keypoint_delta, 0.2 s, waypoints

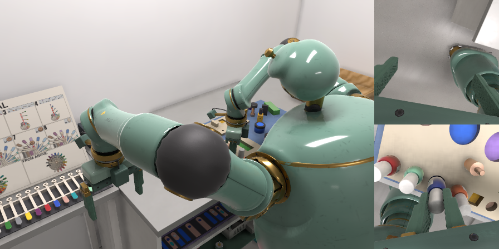R 157 657 899, 0 100 0, 25 0 97, 20. L -161 529 540, 0 100 0, 75 0 66, 110. Base. Camera 745, 0 52 86, 100 0 0

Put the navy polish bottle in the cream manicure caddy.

R501503500504501519494501481 L500500500 B500500500
